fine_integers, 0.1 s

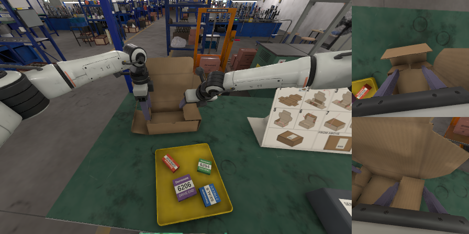R 631 -70 79, 55 23 -81, 25 -96 -10, 80. L 575 137 87, 2 0 -100, 100 9 2, 79. Base. Head 0 46. Camera 146 0 482, 70 0 -71, 0 -100 0
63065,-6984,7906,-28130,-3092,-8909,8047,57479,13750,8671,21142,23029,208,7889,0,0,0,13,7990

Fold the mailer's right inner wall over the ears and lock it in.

64324,-7318,6409,-29276,-1673,-9504,7047,57340,13709,6752,21261,23119,-61,7962,15,3,4,1,7972
